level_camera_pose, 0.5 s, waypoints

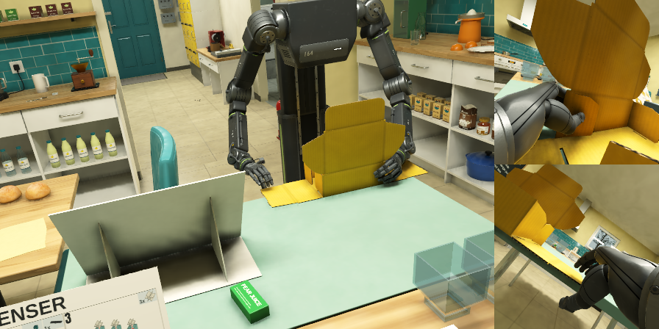R 3 631 1281, 37 68 -63, 23 -72 -65, 58, tips 13 4 105, 18 74 105, 3 74 105, -11 74 102, -24 76 91. L 358 593 1220, -86 38 -35, -20 38 90, 0, tips 16 -37 101, 18 -52 104, 6 -48 103, -10 -45 101, -24 -50 92. Base. Camera 636, -4 39 92, 99 11 0
R501658570537568437523428435058t500500500i500500500m500500500r500500500l500500500 L589648555414538465480538590000t500500500i500500500m500500500r500500500l500500500 B500500500

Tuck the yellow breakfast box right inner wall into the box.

R503653560537569437523428435057i500500499l501501500 L590648555414538465480538590000t495475485i499522489m498511494
